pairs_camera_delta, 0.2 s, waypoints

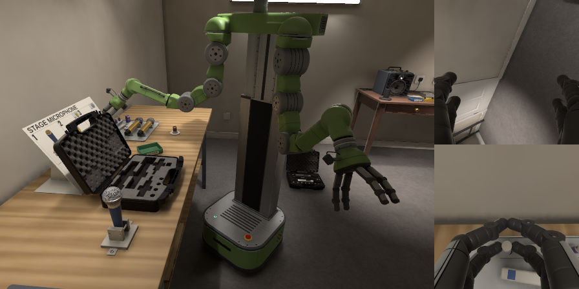R -647 -177 1422, -75 58 33, 6 -44 90, 0, tips 18 -5 146, 18 8 146, -18 13 147, -18 -13 147. L 389 156 652, 11 94 -33, -32 35 88, 126, tips 18 74 147, 18 -74 147, -18 -74 147, -18 74 147. Base. Camera 590, 3 -90 -44

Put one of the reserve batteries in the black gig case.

R: position x=+27 y=-8 z=-36 rotation rx=+3.1 ry=-4.1 rz=-6.2 thumb thumb_x=+0 thumb_y=+2 thumb_z=-1 index index_x=+0 index_y=-4 index_z=-1 middle middle_x=+0 middle_y=-6 middle_z=-2 ring ring_x=+0 ring_y=+6 ring_z=-2 | L: position x=+0 y=+0 z=+0 rotation rx=+0.1 ry=+0.0 rz=+0.0 | base forward=+0 left=+0 turn_left=+0.0
